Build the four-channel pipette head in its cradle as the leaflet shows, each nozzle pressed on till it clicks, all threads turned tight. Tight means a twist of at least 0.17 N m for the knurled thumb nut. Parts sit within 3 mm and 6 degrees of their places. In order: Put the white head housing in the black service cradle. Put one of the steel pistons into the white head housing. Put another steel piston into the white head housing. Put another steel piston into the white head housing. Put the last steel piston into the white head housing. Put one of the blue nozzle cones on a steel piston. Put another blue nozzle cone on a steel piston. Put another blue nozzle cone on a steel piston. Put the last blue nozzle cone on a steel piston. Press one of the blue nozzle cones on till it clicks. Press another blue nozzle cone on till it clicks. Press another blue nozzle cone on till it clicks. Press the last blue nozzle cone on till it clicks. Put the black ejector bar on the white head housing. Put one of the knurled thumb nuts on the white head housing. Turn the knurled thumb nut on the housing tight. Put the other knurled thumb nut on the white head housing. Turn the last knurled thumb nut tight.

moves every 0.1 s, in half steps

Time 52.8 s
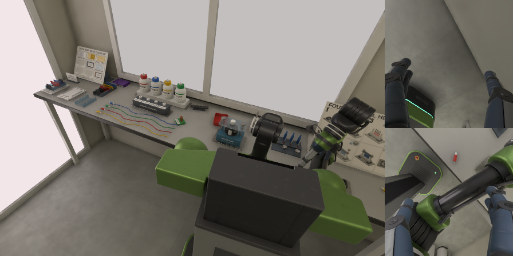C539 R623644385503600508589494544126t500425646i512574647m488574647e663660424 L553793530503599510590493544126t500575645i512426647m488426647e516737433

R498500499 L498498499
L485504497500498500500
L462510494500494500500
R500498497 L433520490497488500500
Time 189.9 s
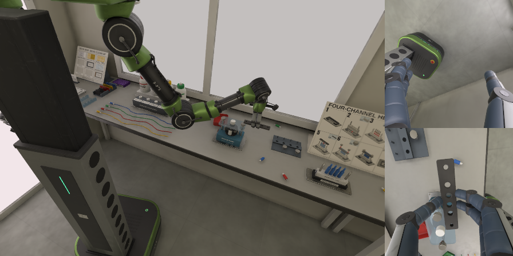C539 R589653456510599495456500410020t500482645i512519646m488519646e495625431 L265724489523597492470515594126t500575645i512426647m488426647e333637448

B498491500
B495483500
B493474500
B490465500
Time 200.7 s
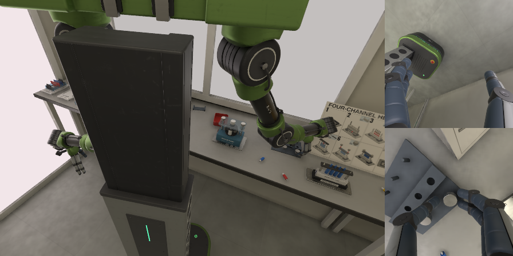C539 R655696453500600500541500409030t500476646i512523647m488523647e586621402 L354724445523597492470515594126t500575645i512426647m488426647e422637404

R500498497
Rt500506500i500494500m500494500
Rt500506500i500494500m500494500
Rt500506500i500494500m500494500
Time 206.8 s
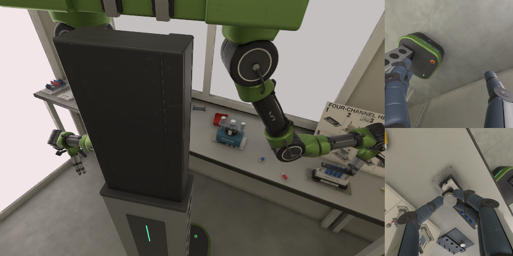C539 R689672401498600498415498448015t500483645i512516646m488516646e590621385 L354724445523597492470515594126t500575645i512426647m488426647e422637404

R497496498504452498500t500498500i500501500m500501500
R497496498503408500500t500498500i500503500m500503500
R498496499500376500500t500497500i500504500m500504500
R497498500503366500500
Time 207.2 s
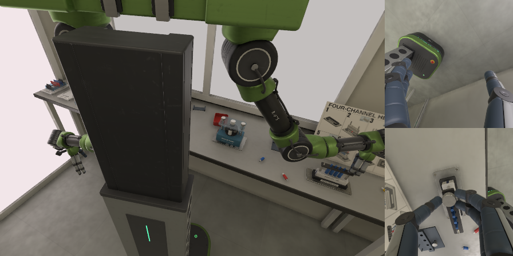C539 R689671401499600499454498411023t500479646i512519647m488519647e594619383 L354724445523597492470515594126t500575645i512426647m488426647e422637404

R497498500503364500500
R497498498503364500500i500502500m500502500
R498496499502362501500
R496494499502370501500
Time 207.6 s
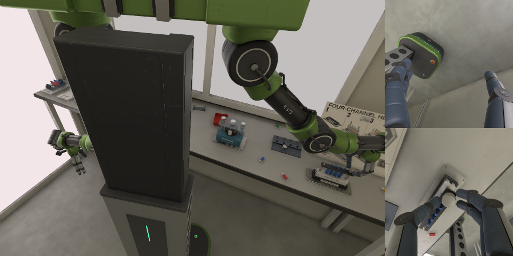C539 R689672401500600499534499406026t500478646i512521647m488521647e607606382 L354724445523597492470515594126t500575645i512426647m488426647e422637404

R496494502502408501500
R494496501
hold
hold
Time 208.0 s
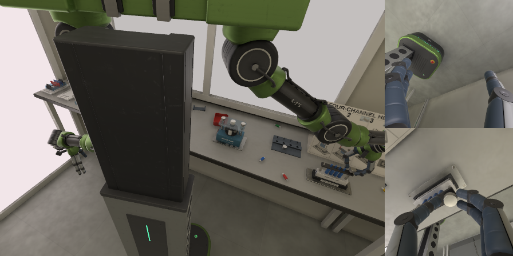C539 R689671401500600500561500420026t500478646i512521647m488521647e615596383 L354724445523597492470515594126t500575645i512426647m488426647e422637404

hold
Rt500504500i500495500m500496500
R500498497500504500500t500505500m500495500
R498498499500506500500t500505500i500495500m500495500
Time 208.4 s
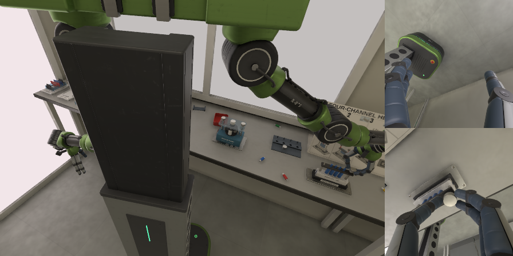C539 R689671401500600500560500420020t500481646i512518647m488518647e615596383 L354724445523597492470515594126t500575645i512426647m488426647e422637404

R497498498500506500500t500505500i500495500m500495500
R497498498500506500500t500500499i500497500m500499500
R497500498501512498500t500506498i500495498m500495498
R498500499501550498500t500512495i500491496m500491496
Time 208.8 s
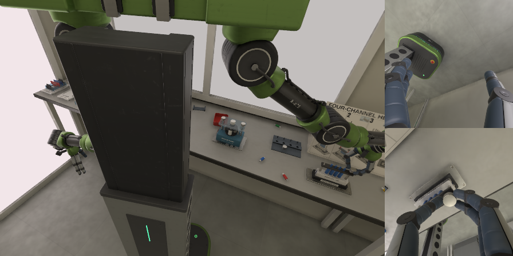C539 R689671401500600500555500416017t500482645i512516647m488516647e614597383 L354724445523597492470515594126t500575645i512426647m488426647e422637404

R498500499500590500500
R498498499500620500500
R498498499500632500500t500513495i500491497m500491497
R498498499501634498500t500515494i500490496m500489496
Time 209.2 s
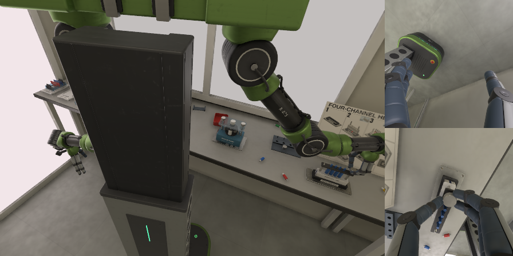C539 R689671401499600499488499401015t500483645i512515646m488516646e603611381 L354724445523597492470515594126t500575645i512426647m488426647e422637404

R498498499501634498500t500516494i500489496m500488496
R498498499501634498500
R500498500501628498500
R500498500501590498500i500488496
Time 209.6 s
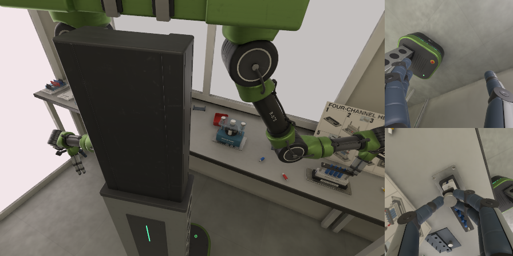C539 R689671401499600500421500439015t500484645i512516646m488516646e591621383 L354724445523597492470515594126t500575645i512426647m488426647e422637404

hold
hold
R498498499498502499500
hold
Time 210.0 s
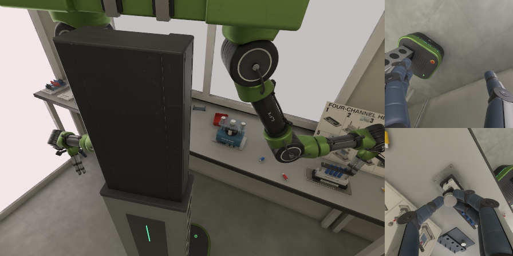C539 R689671401500600500415500448015t500484645i512516646m488516646e589622384 L354724445523597492470515594126t500575645i512426647m488426647e422637404

hold
R497496498500498500500t500511496i500491497m500490497
R497496498500488500500t500504499i500497499m500497499
R497496498500450500500t500499500i500501500m500501500
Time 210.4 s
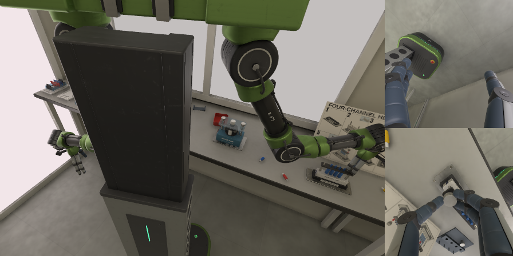C539 R689671401500600500416500446016t500483645i512516647m488516647e589622384 L354724445523597492470515594126t500575645i512426647m488426647e422637404

R497498498500408500500t500498500i500502500m500502500
R497498498502378501500t500497500i500503500m500503500
R497498500502366501500i500503500m500504500
R498496499503362500500t500498499i500503500
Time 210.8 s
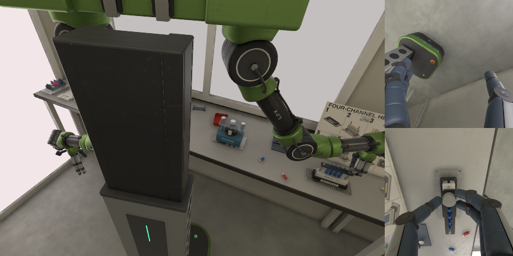C539 R689672401500600499473499404023t500479645i512519647m488520647e596616382 L354724445523597492470515594126t500575645i512426647m488426647e422637404

R498496499503362500500
R498496499503364500500t500499500
R496496499502372501500i500501500
R494494501502410501500
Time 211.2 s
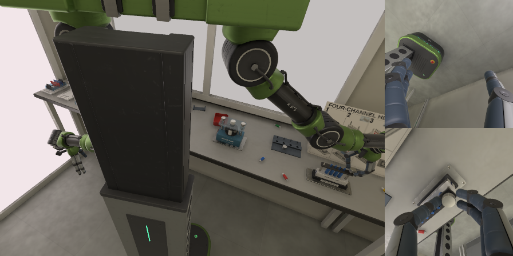C539 R689671400500600500551500414026t500478645i512521647m488521647e611602382 L354724445523597492470515594126t500575645i512426647m488426647e422637404

R494494501502452501500t500499500
R496496499500486500500
hold
hold
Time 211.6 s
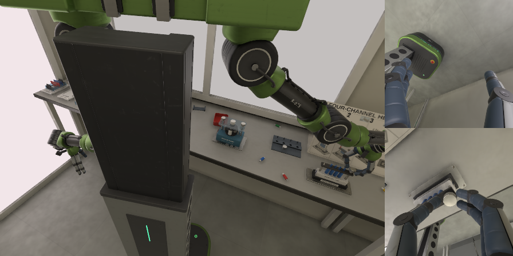C539 R689671401500600500561500421027t500477645i512521647m488521647e615597383 L354724445523597492470515594126t500575645i512426647m488426647e422637404

R498498499500502500500t500503500i500495500m500496500
R498500499500504500500t500504500m500495500
R498500499500506500500t500504500i500495500m500495500
R497500498500506500500t500504501i500494500m500495500
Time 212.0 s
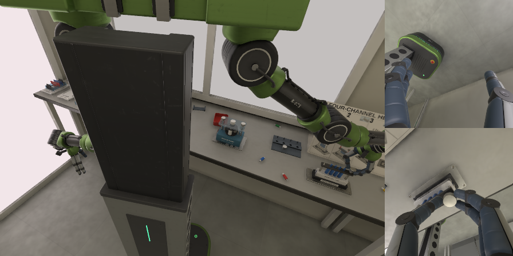C539 R689671401500600500559500419019t500481645i512517647m488517647e615597383 L354724445523597492470515594126t500575645i512426647m488426647e422637404

R497498498500506500500t500504501i500499500m500499500
R497498498500512500500t500503499i500497499m500497499
R498500499500550500500t500508496i500493497m500492497
R498500499498590499500t500514493i500488495m500487495
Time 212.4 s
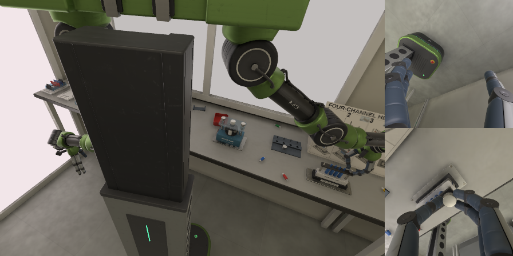C539 R689672401500600500544500410016t500482645i512516646m488516647e613599383 L354724445523597492470515594126t500575645i512426647m488426647e422637404

R498498499500620497500t500512495i500489496m500489496
R498498499501632498500t500513494m500489496
R498498499501634498500t500514494i500489496
R498498499501634498500
